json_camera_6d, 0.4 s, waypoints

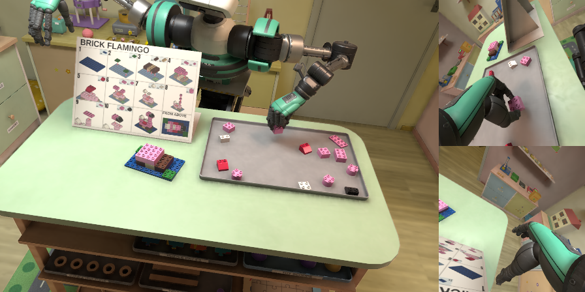R -481 -333 975, -7 77 63, -29 59 -76, 96, tips 15 -12 123, 21 106 124, 4 106 125, -13 107 122, -28 104 102. L 198 -68 1114, -6 77 63, 95 -15 27, 15, tips 15 -25 124, 15 -65 125, 7 -44 66, -10 -40 59, -21 -40 53. Base. Camera 1499, 7 -77 -63
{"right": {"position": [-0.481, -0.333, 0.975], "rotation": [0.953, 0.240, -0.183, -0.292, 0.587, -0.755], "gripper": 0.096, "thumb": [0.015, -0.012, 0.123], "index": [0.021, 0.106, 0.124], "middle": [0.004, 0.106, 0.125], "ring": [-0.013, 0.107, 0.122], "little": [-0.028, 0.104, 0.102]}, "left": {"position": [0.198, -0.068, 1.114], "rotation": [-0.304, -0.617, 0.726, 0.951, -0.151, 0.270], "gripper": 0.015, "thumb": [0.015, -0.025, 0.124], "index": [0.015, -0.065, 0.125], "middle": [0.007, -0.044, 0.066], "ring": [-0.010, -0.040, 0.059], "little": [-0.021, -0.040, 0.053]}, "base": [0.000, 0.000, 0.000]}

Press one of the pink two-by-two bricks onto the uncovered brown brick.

{"right": {"position": [-0.481, -0.332, 0.974], "rotation": [0.954, 0.240, -0.183, -0.292, 0.589, -0.753], "gripper": 0.096, "thumb": [0.015, -0.012, 0.123], "index": [0.021, 0.106, 0.124], "middle": [0.004, 0.106, 0.125], "ring": [-0.013, 0.107, 0.122], "little": [-0.028, 0.104, 0.102]}, "left": {"position": [0.095, -0.048, 1.067], "rotation": [-0.438, -0.586, 0.682, 0.897, -0.235, 0.374], "gripper": 0.001, "thumb": [0.019, -0.058, 0.112], "index": [0.021, -0.035, 0.112], "middle": [0.007, -0.045, 0.063], "ring": [-0.011, -0.042, 0.056], "little": [-0.021, -0.041, 0.051]}, "base": [0.000, 0.000, 0.000]}
